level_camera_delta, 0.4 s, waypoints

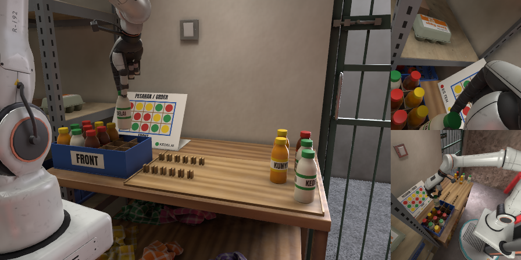R -260 117 1015, 0 100 0, -45 0 89, 13, tips 22 41 176, 22 88 178, 9 64 89, -14 60 80, -31 59 73. Camera 379, 0 25 97, 100 0 0

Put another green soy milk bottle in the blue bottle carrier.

R499559502500500500487t502522494i503478492m500500500r499500500l501499500
